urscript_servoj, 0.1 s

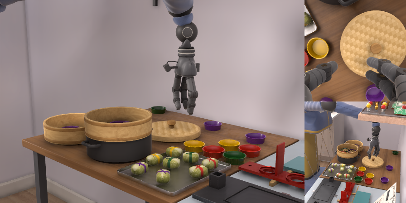R joints 108 34 -122 87 -70 15 72, 860 -280 125, -2 -1 -100, 35 94 -2, 58, tips 0 -48 177, 15 33 178, -15 33 178. Torso joints 669. Base. Camera -120 -1376 471, 59 78 -22, 80 -60 -1
servoj([1.8796, 0.5940, -2.1261, 1.5268, -1.2227, 0.2702, 1.2623])
rq_move(157)
set_thumb([0.000, -0.048, 0.177])
set_index([0.015, 0.033, 0.178])
set_middle([-0.015, 0.033, 0.178])
set_torso([0.669])
set_base([0.000, 0.000, 0.0000])

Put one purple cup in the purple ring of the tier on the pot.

servoj([1.8290, 0.5190, -2.1418, 1.3468, -1.1937, 0.2989, 1.2133])
rq_move(191)
set_thumb([0.000, -0.036, 0.177])
set_index([0.015, 0.024, 0.178])
set_middle([-0.015, 0.025, 0.178])
